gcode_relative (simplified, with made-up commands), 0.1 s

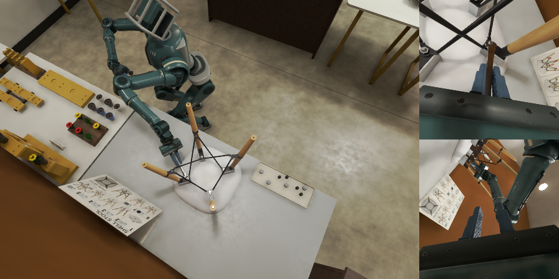R 331 112 906, -25 96 15, -76 -29 57, 28. L 212 704 862, -4 71 -70, 98 18 13, 12. Base. Camera 136 1137 2003, -10 -39 -91, -92 38 -6

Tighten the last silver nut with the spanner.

T2 G91 G1 X2.5 Y-1.8 Z0.6 A0.0 B-0.2 C0.8 S0.0
